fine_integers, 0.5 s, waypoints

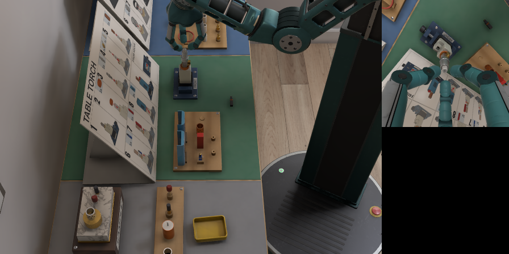R 167 -475 182, 4 0 -100, 78 62 3, 19, tips 0 -17 152, 15 9 152, -16 9 152. Base. Camera 1082 65 1209, -52 -30 -80, -48 88 -1
16737,-47516,18227,13455,28004,249,1868,0,-1712,15197,1531,884,15232,-1570,906,15247,0,0,0

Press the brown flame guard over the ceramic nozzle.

16781,-47657,18960,13453,28013,268,1887,0,-1633,15199,1491,895,15229,-1576,921,15244,17,2,4
